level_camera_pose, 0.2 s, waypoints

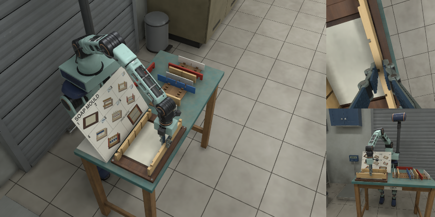R 4 1307 905, 0 100 2, 88 1 -48, 13. Base. Camera 1395, -1 76 65, 100 1 0
R501827476500600502588501452013 B500500500

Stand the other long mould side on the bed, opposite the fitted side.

R501829476500600502588501452000
